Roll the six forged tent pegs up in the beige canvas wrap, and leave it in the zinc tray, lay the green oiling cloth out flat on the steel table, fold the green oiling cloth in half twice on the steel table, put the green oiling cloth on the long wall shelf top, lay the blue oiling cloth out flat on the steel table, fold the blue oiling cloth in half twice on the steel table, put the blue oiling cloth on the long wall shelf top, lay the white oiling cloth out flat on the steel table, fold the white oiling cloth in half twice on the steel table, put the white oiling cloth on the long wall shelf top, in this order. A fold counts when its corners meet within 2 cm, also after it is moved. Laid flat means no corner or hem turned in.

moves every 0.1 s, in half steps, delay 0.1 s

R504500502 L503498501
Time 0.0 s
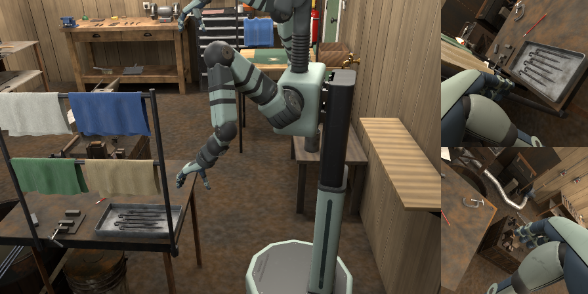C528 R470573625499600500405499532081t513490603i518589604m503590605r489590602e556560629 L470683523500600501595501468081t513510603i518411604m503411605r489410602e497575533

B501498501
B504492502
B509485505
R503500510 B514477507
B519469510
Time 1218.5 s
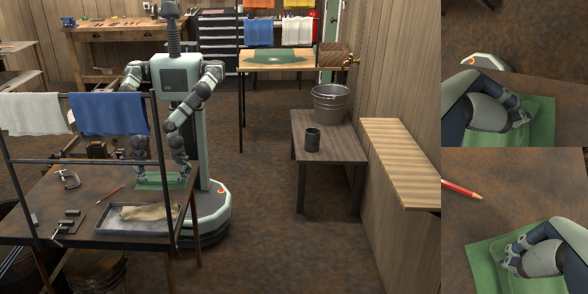C528 R396743625521588457462547579000t512536604i518541605m502539606r490538602e383653677 L444744623471588463445453431000t513467605i518459605m504459606r490461602e472651666

R501496502t500499499i500503500m501505499r500507500 L498496501t500498499i499496500m500496499r500493500
R502496499t500499500i500503500m500503499r500503500 L500496500m500498500r500495500
R502496499t501497500i499503500m500505500r500505500 L497496499t500502500i499496500m500495500r500494500
R503496501t501498500m500504500 L497496499t500501500i500498500r500498500
R502494499t501495500i499505499m500507500r500505500 L497496499t500505500i500495500m500495500r500495500
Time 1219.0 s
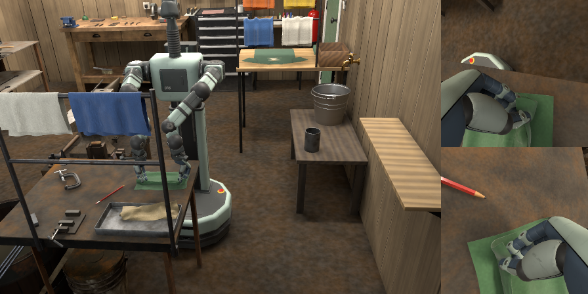C528 R397743624521588457462547579000t512533604i518545605m503545605r489545602e385653677 L444743622471588463445453431001t513467605i517453605m504454605r490454602e470651666

R502494499t501497500i500503499m500502500r500502500 L499494498t500502500i500499500m500499500r500499500
R502494499t500496500i500504500m500503500r500504500 L499494498t500504500i500497500m500497500r500496500
R502496499t500494500i500506501m500505500r500507500 L497494499t500506500i500495500m500494500r500494500
Rt500492500i500508501m500508500r500509500 L498496501t500508500i500492500m500492500r500491500
R500498504 Le493498504
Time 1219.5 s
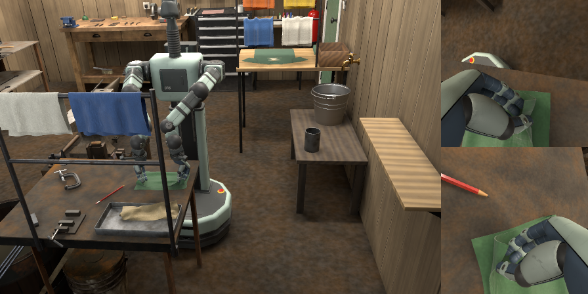C528 R397742623521588457462547579015t513526604i517553605m503553605r489553602e387654677 L443742620471588463445453431015t513474605i517447605m504447605r490447602e468651667

Rt500499500i501500500m500501500r500501500 L499498503t500501500i501500500m500501500r500499500
R499496503t500498500i500501500m500502500r500502500 L498496501t500502500i500499500m500499500r500499500e489494504
R500496500t500499500m500501500r500501500 L499496498t500501500
R502494499t500495500i500505500m500505500r500505500 L499494498t500505500i500495500m500495500r500495500
R502496499t500499500i500501500m500501500r500501500 L497496499t500501500i500499500m500499500r500499500
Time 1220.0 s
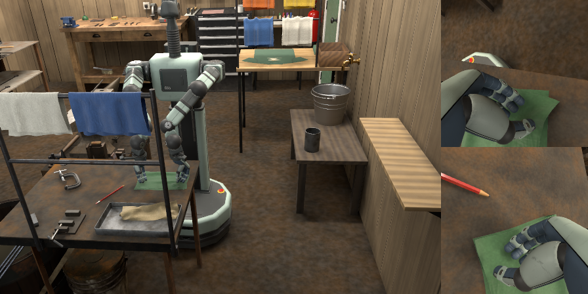C528 R397742622521588457462547579022t513522604i518556606m503557605r489557602e388654678 L443742620471588463445453431021t513478604i517444605m504444605r490443602e467649667

R502496499t500496500i500503500m500503500r500503500 Lt500503500i500497500m500497500r500497500
Rt500496500i500503500m500503500r500503500 L501498502t500504500i500497500m500496500r500497500
L501498502
Rt500498500 Lt500502500i500498500r500498500
hold
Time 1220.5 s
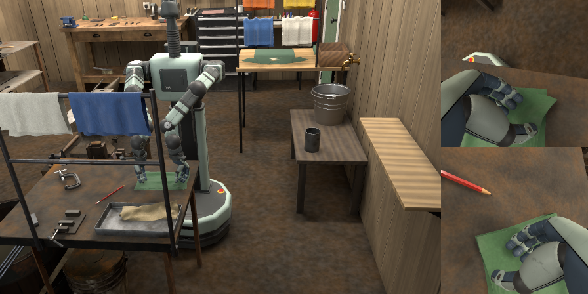C528 R398741621521588457462547579032t513517604i518561606m503561605r489562602e390655678 L442741619471588463445453431032t512483604i518439605m503438605r490438602e466650667

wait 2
R498494505i500501500r500501500 L502496503t500501500
R498490505t500499500i500502500m500502500r500502500 L501494502i500499500m500499500r500499500
R499482507t500498500 L501490502t500502500i500498500r500498500
R500476509 L501490502r500499500
R500472512t500497500i500502500m500502500r500502500 L501488502t500503500i500497500m500497500r500497500
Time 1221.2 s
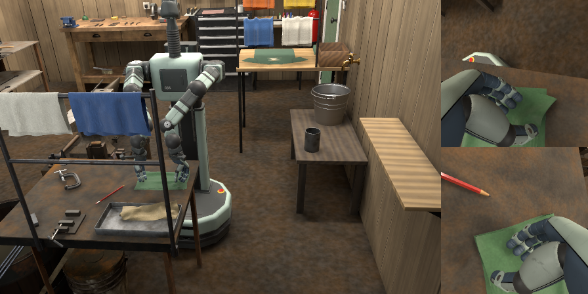C528 R398739621521588457462547579035t513516604i518563606m503563605r489563602e389653678 L442740619471588463445453431034t512484604i518437605m503437605r490437602e466649667

R499472519t500499500m500501500 L500486500t500501500i500499500m500499500r500499500
R501472530t500496500i500504500m500504500r500504500 L501486502t500503500i500497500m500497500r500497500
R502474540497500499500t500499500i500501500m500501500r500501500 L501488502t501501500i500499500m500499500r500499500
R506474559494500497500t500496500i500504500m500504500r500504500 L500490504t501504500i500497500m500496500r500496500
R509474577493500495500t500499500i500501500m500501500r500501500 L500492504t500501500i500499500m500499500r500499500
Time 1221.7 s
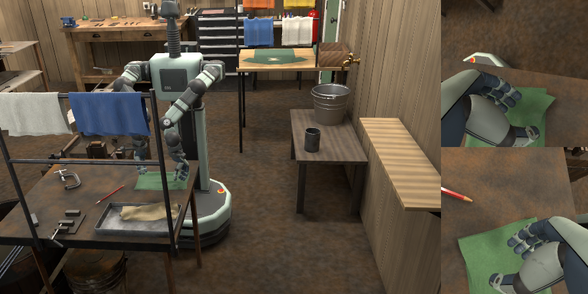C528 R399731630521587455462550578042t512512604i518566606m503567605r489567602e374642678 L442737618471588463445453431041t513487604i518434605m503434606r490434602e466647667

R514476593494500497500t500496500i500504500m500504500r500504500 L500492504t500504500i500496500m500496500r500496500
R516482601494500497500t500499500i500501500m500501500r500501500 Lt500501500i500499500m500499500r500499500
R516488601494500497500t500496500i500504500m500504500r501504500 L502496503t500503500i500497500m500497500r500497500
R514494598495500496500t500499500i500501500m500501500r501501500
R513498592496500498500t500496500i500504500m500504500r500504500 Lt500502500
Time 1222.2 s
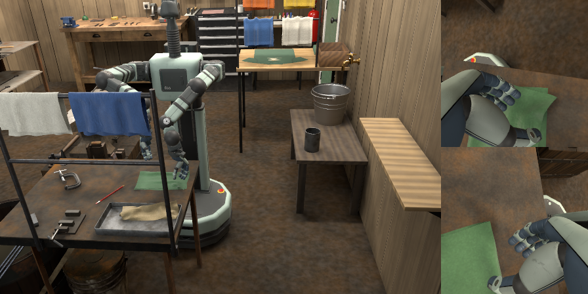C528 R402727652524583449464556575049t512509604i518570606m503570605r490571602e358638681 L442736618471588463445453431047t513490605i518431605m503431606r489430602e466647667

R513502587496500498500t500499500i500501500m500501500r500501500
R513504587496500498500t500495500i500504500m500504500r500504500 Lt500501500
R513506587496500498500t500498500i500501500m500501500r500501500e496516500
R511506576496502498500t501495500i500504500m500504500r500504500e501516497
R509508564t501498500i500501500m500501500r500501500e504516495
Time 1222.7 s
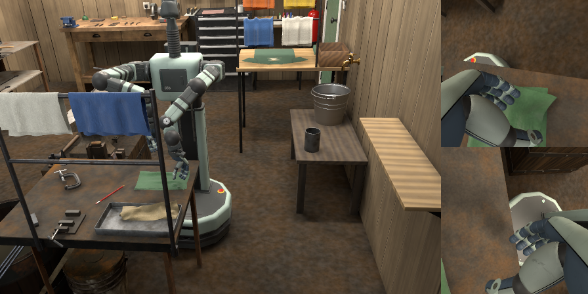C528 R406728676526580445467561572057t512505604i518574606m503574605r490575602e354639683 L442736618471588463445453431050t512492605i518430605m503430606r489429602e466647667

R508508546497500499500t500496500i500504500m500504500r500504500
R505506529t500495500i500505500m500506500r500505500
R502502515r500505500
R501500506t500497500
hold
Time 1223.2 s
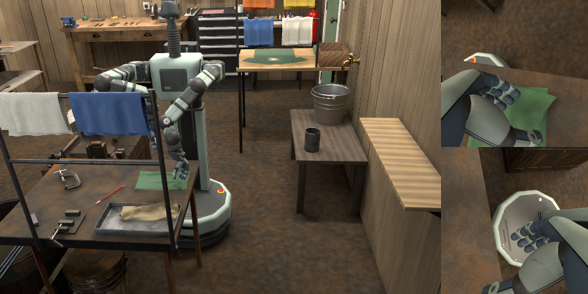C528 R407729683526579444467562572070t513498604i518580606m503581605r490581602e356641682 L442736618471588463445453431050t512492605i518430605m503430606r489429602e466647667

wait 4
R502500499
hold
hold
R501498502
hold
R502498499i500501500 L502498508t500501500i500499500m500499500r500499500
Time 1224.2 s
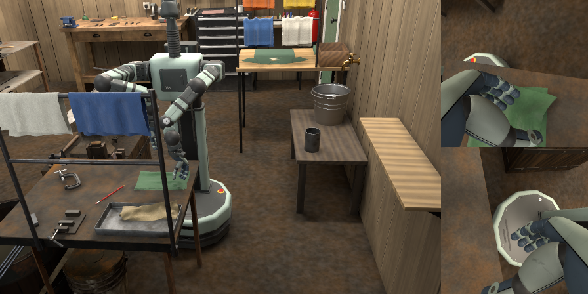C528 R407730683526579444467562572070t512498604i518580606m503581605r490581602e356641682 L442736618471588463445453431050t512492605i518430605m503430606r489429602e466647667

R500500496 L502496515
R498502485t500499500i500502500m501501500r500501500 L502496531t500503500i500497500m500497500r500497500
R498502471503500501500 L501494550497500502500t500503500i500496500m500496500r500496500
R496502461504502502500t500498500i500502500m500502500r500502500 L498492570496498505500i500497500m500497500r500497500
R497504454504502502500 L498490582496498505500t500505500i500495500m500495500r500495500
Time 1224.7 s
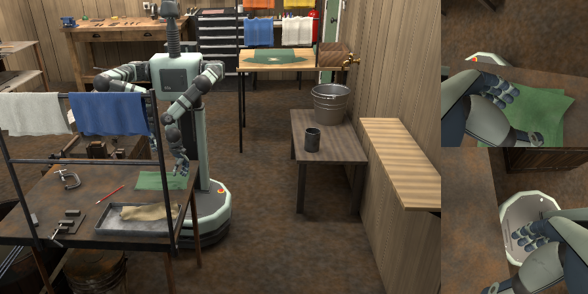C528 R406730677525580445467560573073t512497604i518583606m504582605r489582602e355641682 L442735628470587461446451431057t512495605i518426605m503426605r489425602e476641666

R496504449504500502500t500498500i500502500m500502500r500503500 L497490589496500505500t500503500i500498500m500498500r500498500
R495504446503500501500m500502500 L497490592493500504500t500506500i500495500m500495500r500495500
R494504448503500501500t500498500m500502500r500502500 L495490588495500503500t500503500i500498500m500498500r500498500
R495504455503500501500 L494492579498500504500t500505500i500495500m500495500r500495500
R496504465503500501500i499501500m500501500r500501500 L497494564498500504500t500503500i500497500m500497500r500497500
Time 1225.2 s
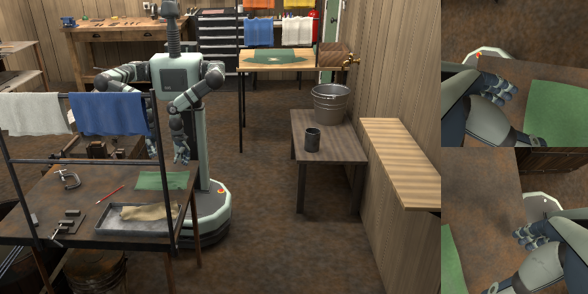C528 R405732663524582448466557575079t512493604i518585606m503585605r489585603e356641682 L441733651467584456449445434069t512501605i518420606m503421606r489420602e488637666

R499502478m500501500 L500496544t500505500i500495500m500494500r500494500
R500500488501500502500 L500496525t500504500i500496500
R500500496 L500498512
L500498504500500500500
hold
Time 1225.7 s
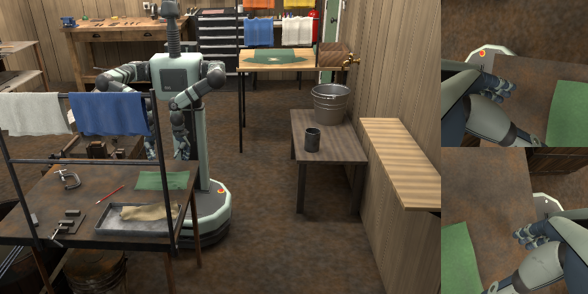C528 R404732659523583449466556576079t512493604i517585606m503586605r489586603e357641681 L440732657466583456449444434080t512507604i518414605m503415606r489414602e489637666

hold
hold
hold
L500500500
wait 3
B500502498
B500508492
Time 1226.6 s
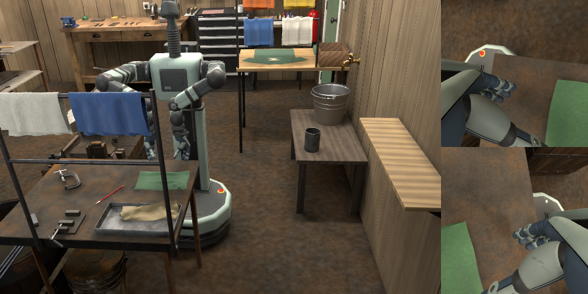C528 R404732659523583449466556576079t512493604i517585606m503586605r489586603e357641681 L440732656466583456449444434080t512507604i518414605m503415606r489414602e489637666

R501498502 B499517483
B498526473
L505500502 B498536463
B498544454
B498551447
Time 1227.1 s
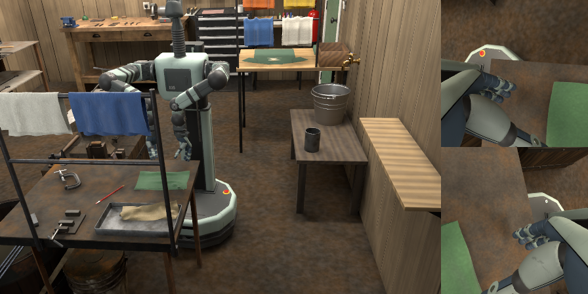C528 R407732661519583448472556578079t512493604i517585606m503586605r489586603e362641687 L442732656463583458444444438080t512507604i518414605m503415606r489414602e492637661

B498557441
B499562436
B499566432
B499568429
B499569428
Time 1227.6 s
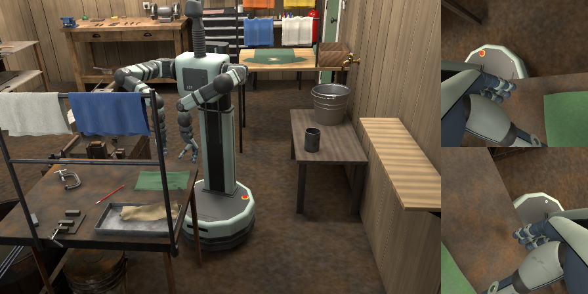C528 R417732666506583444492556583079t512493604i517585606m503586605r489586603e382641703 L450732652454583469431444454080t512507604i518414605m503415606r489414602e500637643

B499568429
B499566431
B499563434
B499559438
B498553445
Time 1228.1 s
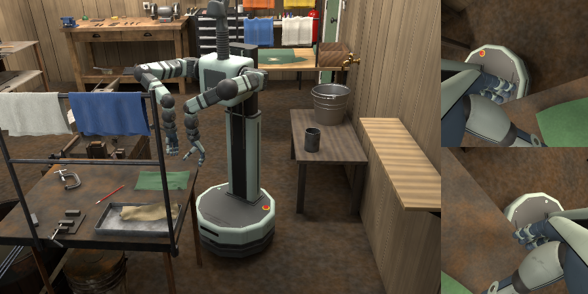C528 R427732668492583445511556582079t512493604i517585606m503586605r489586603e399641712 L456732646448583481422444471080t512507604i518414605m503415606r489414602e502637628

B498546452
B498538461
B499530469
B499520478
B499511488
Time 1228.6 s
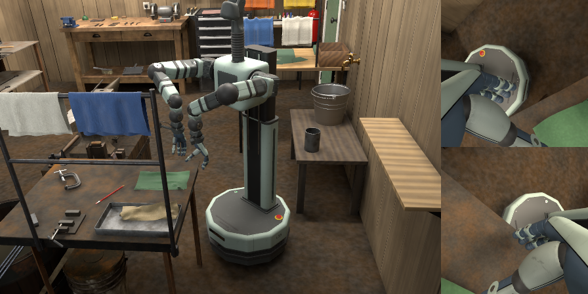C528 R435732668483583447525556579079t512493604i517585606m503586605r489586603e414641716 L460732641445583490418444485080t512507604i518414605m503415606r489414602e502637616

B499505495
B500508493
B500516484
B500526474
B501535465
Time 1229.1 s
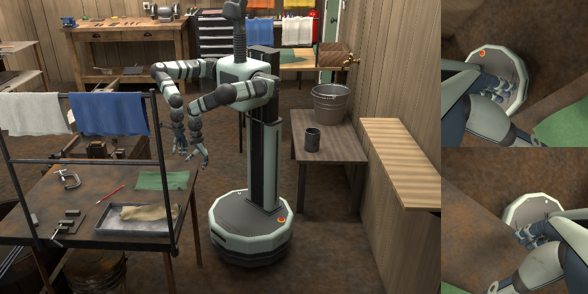C528 R436732668481583447529556578079t512493604i517585606m503586605r489586603e420641716 L459732641445583492417445489080t512507604i518414605m503415606r489414602e501637611

B502543457
B502550450
B502555445
B503560439
B503564435
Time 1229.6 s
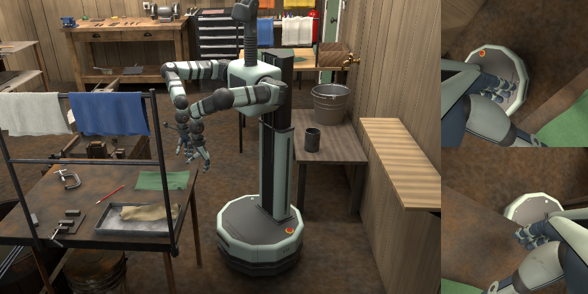C528 R443732664472583452542556571079t512493604i517585606m503586605r489586603e436641715 L461732633444583502417444504080t512507604i518414605m503415606r489414602e496637596

B503567433
B504568431
B505569430
B504568431
B503567433
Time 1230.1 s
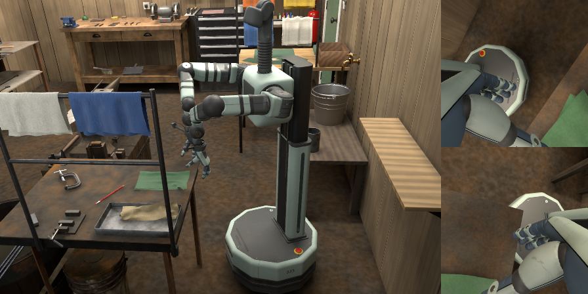C528 R451732657460583461559556558079t512493604i517585606m503586605r489586603e458641708 L461732622447583517421444525080t512507604i518414605m503415606r489414602e485637578

B503564435
B503559440
B503554446
B502548452
B501540459
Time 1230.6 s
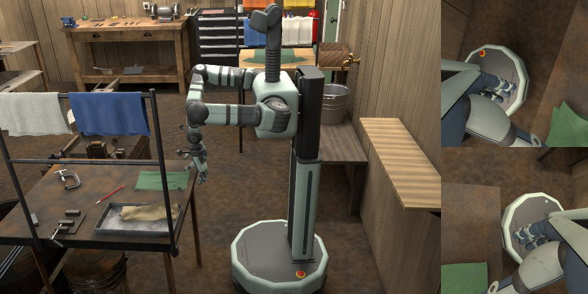C528 R456732649453583471571556544079t512493604i517585606m503586605r489586603e473641698 L458732613452583528428444542080t512507604i518414605m503415606r489414602e472637566

B501532467
B501524475
B500516484
B500507493
hold
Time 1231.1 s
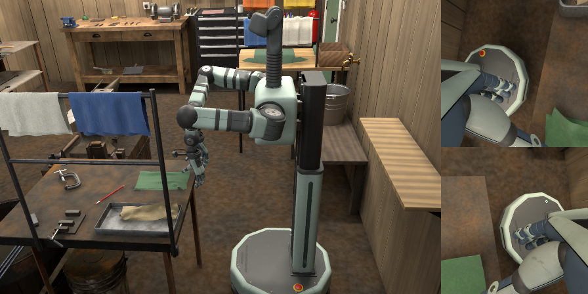C528 R458732646450583476575556537079t512493604i517585606m503586605r489586603e479641694 L456733610455583533433444549080t512507604i518414605m503415606r489414602e467637562

hold
hold
hold
hold
R500504500t500499500r500501500 L503506498m500499500
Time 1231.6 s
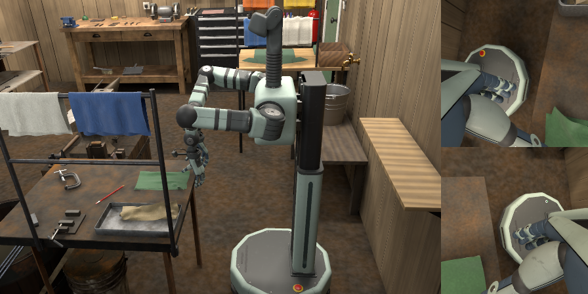C528 R458732646450583475575556536079t512493604i517585606m503586605r489586603e479641694 L456732610455583533433444549080t512507604i518414605m503415606r489414602e467637562

R498510501502500499500i500502499m500502500r500502500 L504514500t500502500i500499500m500498500r500498500
R496518500501500497500t500499500 L506528499499502498500
R493526499502502496500t500498499i501503499m500502500r500502500 L507538496t500502499i500498499m500498499r500498500
R491532500502502496500 L509546495499502498500
R488534500502502496500t501498500i500505499m500502500r500502500 L509550495t501501500i500497499m500498500r500498500
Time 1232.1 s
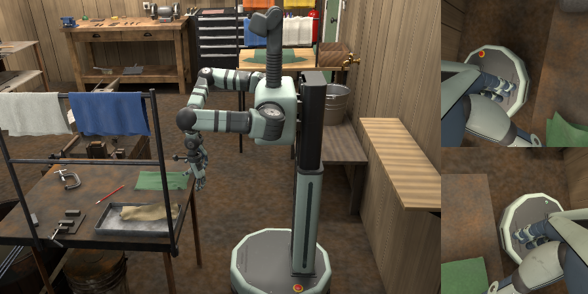C528 R456737646452584477576554537081t512491604i518584606m503588605r489588603e478644691 L457739609456584532433445550081t512509603i518415606m503413605r489412602e466642563

R491534500502500496500 L509550495499502498500
R492530502502500496500t500499500i500503499 L510544497t500501500
R496522500501500497500 L508532498
R497514499501502497500 L505518497
L503508498499500498500
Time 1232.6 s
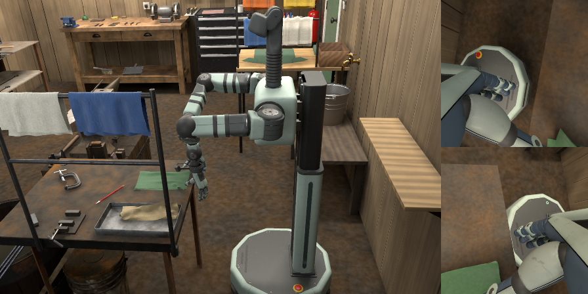C528 R454745646454586479578550537081t513490603i518589604m503589605r489590603e477648687 L459750609457584532432446551081t513510603i518412605m503411605r489410602e466649565

hold
hold
hold
hold
L502500499
L500502500
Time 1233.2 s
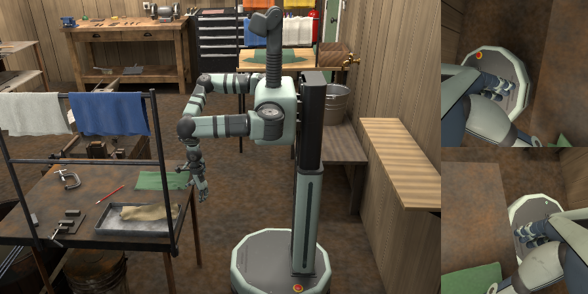C528 R454745646455587479579550537081t513490603i518589604m503589605r489590603e477649687 L459752608458585532432447551081t513510603i518412605m503411605r489410602e466650565

L500506500
L501508502
L503510501
L502508499
L502506499
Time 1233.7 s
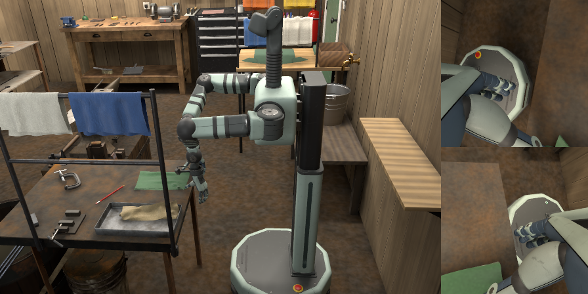C528 R454745646455587479579550537081t513490603i518589604m503589605r489590603e477649687 L459754608458585532432447551081t513510603i518412605m503411605r489410602e466651566

hold
hold
L502500499
L501500497
hold
L500500496t501498501
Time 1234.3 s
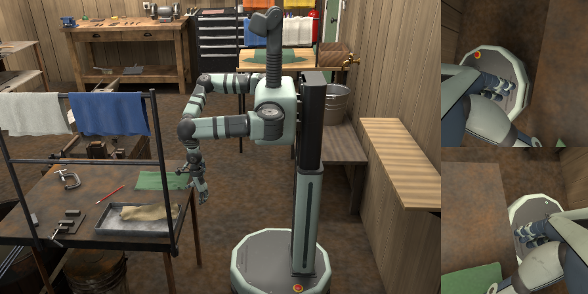C528 R454745646455587479579550537081t513490603i518589604m503589605r489590603e477649687 L459754608458585532432447551081t512512603i518412605m503411605r489410602e466652566

L500500496
L501500493
L501498493
L501498493t501497501
L501500493
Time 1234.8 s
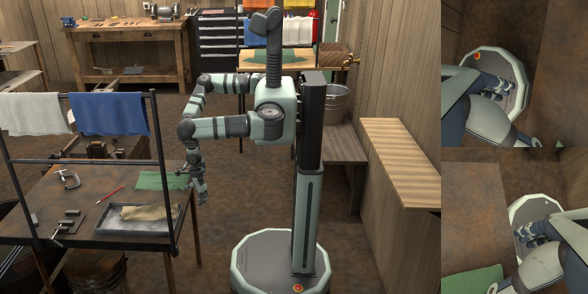C528 R454745646455587479579550537081t513490603i518589604m503589605r489590603e477649687 L458754606458585532432447551081t513511603i518412605m503411605r489410602e466651564

L502500495t501497501
hold
L502500499
L502500499
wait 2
R504500495 Lt500496501
R507504489
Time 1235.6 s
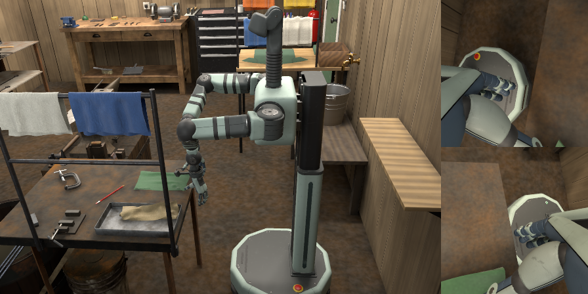C528 R454746646455587479579550537081t513490603i518589604m503589605r489590603e477649686 L458754606458585532432447551081t513511603i518412605m503411605r489410602e466651564

R515508478499500503500
R519512469498500504500
R521514468498500504500
R518516471
R511516482499500503500
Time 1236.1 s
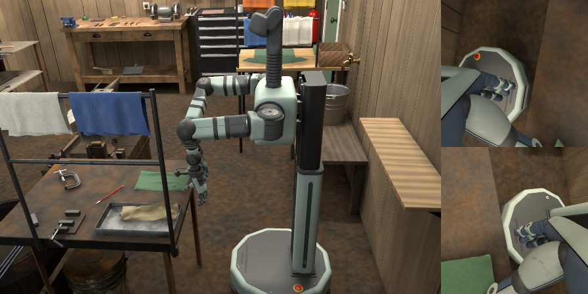C528 R458749639453585478577552536081t513490603i518589604m503589605r489590603e476652682 L458754606458585532432447551081t513511603i518412605m503411605r489410602e466651564

R505516493
R503514498
R503514498
R502510499 Lt500496501
R503506501
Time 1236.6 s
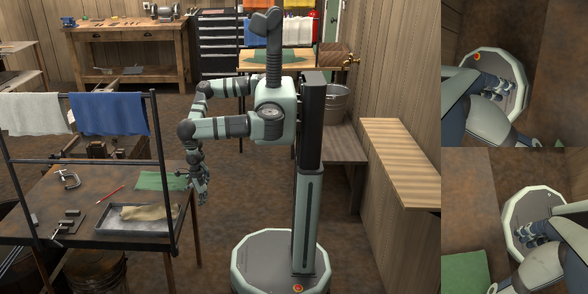C528 R458753638452585478577553536081t513490603i518589604m503589605r489590603e476655681 L458754606458585532432447551081t513511603i518412605m503411605r489410602e466651564

hold
R502502503 Lt500495501
hold
R502500503
R503498505
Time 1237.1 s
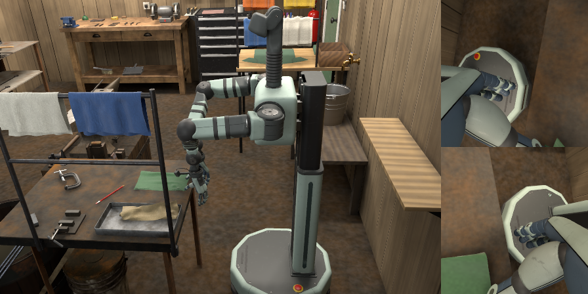C528 R459754638452585478577553536081t512488603i518589604m503589605r489590603e476656681 L458754606458585532432447551081t513510603i518412605m503411605r489410602e466651564

R502498508t501502501 Lt500497500
R502500508
R503500505t502502501 Lt501497500
R503500505
R503500505 Lt501497501
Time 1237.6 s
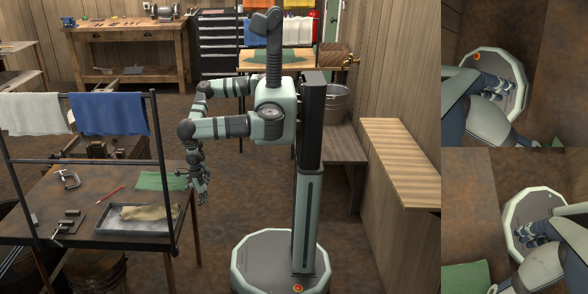C528 R459754640452585478577553536081t513489603i518589604m503589605r489590603e476655683 L458754606458585532432447551081t513509603i518412605m503411605r489410602e466651564

R503498505
hold
R502500503
Rt501502501
hold
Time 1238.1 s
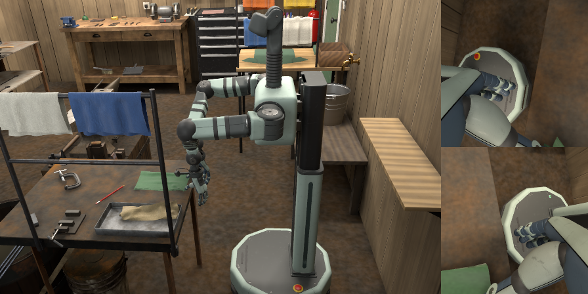C528 R459753641452585478577553536081t513489603i518589604m503589605r489590603e476655683 L458754606458585532432447551081t513509603i518412605m503411605r489410602e466651564

hold
Rt501503501
Lt501497500
hold
hold
Lt501497501
hold
hold
Rt501503501
hold
hold
Rt501504501 Lt502497501
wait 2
R502498499
R502496499 L502498499
R500494500t501503501 L502494499
R500492500 L502492499t501497500
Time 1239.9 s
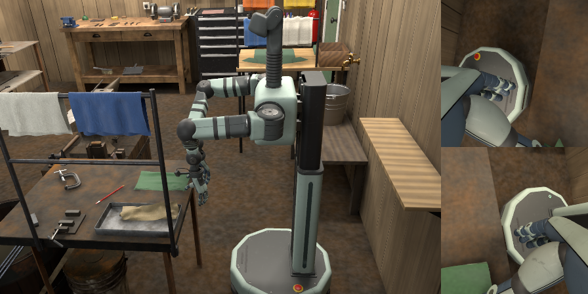C528 R459753640452585478577553536081t513491604i518589604m503589605r489590603e476655683 L459754606458585532432447551081t513509603i518412605m503411605r489410602e466651563

R503488501 L503488501
R503486501t500499500 L503486501t500499500
R498484504t499497499 L501484502t499502501
R492484509 L499484503t499503501
R487486514 L498484504t499503500
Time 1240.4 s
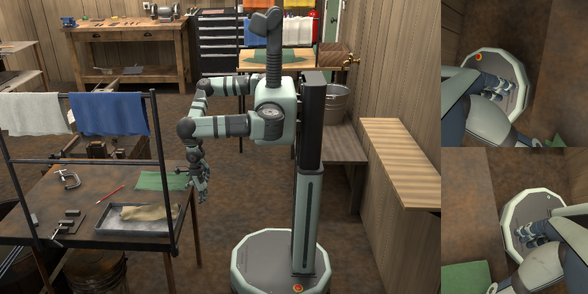C528 R458750641452585478577553536081t513491604i518589604m503589605r489590603e476653684 L459751606458585532432447551081t513508604i518412605m503411605r489410602e466649563

R486490515 L497484506
R488492511 L498488505
R493494508 L499492503
hold
L500498500
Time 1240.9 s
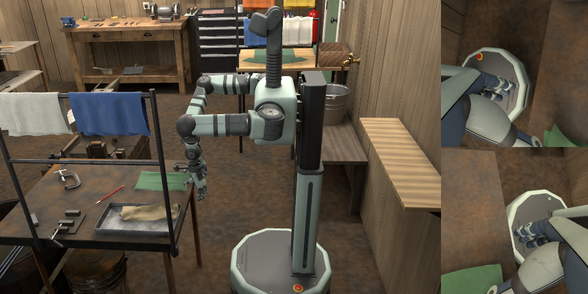C528 R455748644452585478577553536081t513490603i518589604m503589605r489590603e477651686 L458748607458585532432447551081t513511603i518412605m503411605r489410602e466647563

hold
hold
R500498500 L498500501
R498500501t500501500i500499500m500499500r500499500 L493500504
R495500503t500500501i500499500m500500499r500500499 L485500506
R494502506t500501500m500499500r500499500 L477502508499500498500t500499500r500501500
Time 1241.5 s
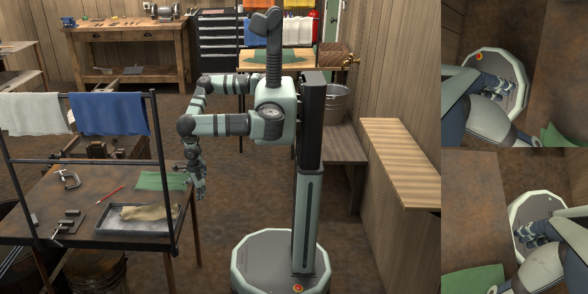C528 R455748644452585478577553536081t513490603i518588605m503589605r489589602e477651686 L456748608458585532432447551081t513511603i518412605m503411605r489410602e466647564

R494502506501500497500t500501500i500501500m500501500 L475504509
R494504506m500500501 L477504508497500499500m500501500
R497506502 L484506504
R498508501 L492508502499500498500
R501510502 L498510501
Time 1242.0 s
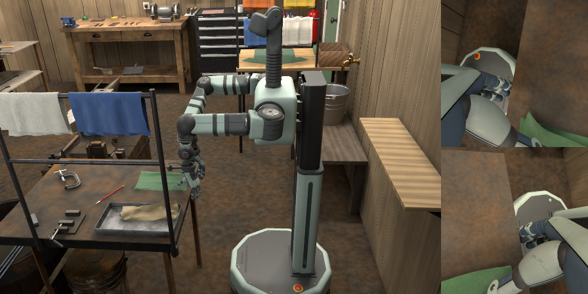C528 R453750645453586478578552536081t513491603i518589604m503589606r489589602e476652686 L450750609459586531431449552081t513509603i518412605m503411605r489411602e466648568

R503512501m500500499 L502512499
R503514501 L502514499
R502514499i500499501m500499500 L503512501t500499501i499500500m500501500r500501500
R502508499 L503508501
R502502499t500502501m500498500r500499500 L503504501501500502500t500498501i500502501m500503500r500502500
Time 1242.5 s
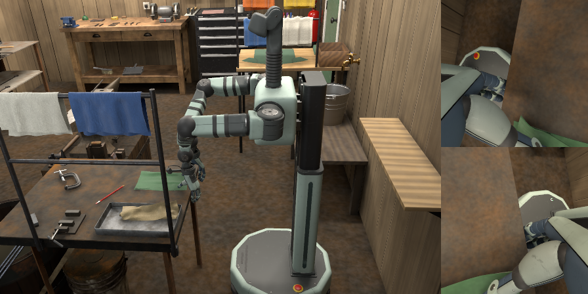C528 R453753646453586478578552536081t513490603i518588605m503588605r489589602e476654685 L450753609460586531431449552081t513510603i517412605m503412605r489412602e466650569

R504500500499500503500t500503502i500497501m500499500r500496500 L504502500502500503500t500496501r500502500
R506500499t500510503i500494502m500498500r500493500 L504500500502500503500t500494501m500501500r500501500
R507500496498500504500t500504501i500497500m500498500r500499500 L507500501502500503500t500496501i500503500m500502500r500503500
R507498496498500505500t500505501i500498500m500499500r500498500 L508498502502500503500t500493502i500501500m500501500r500504500
R508500498498500505500t500513503i500494501m500497501r500497500 L508498502502500503500t500484502i500506501m500505500r500506500
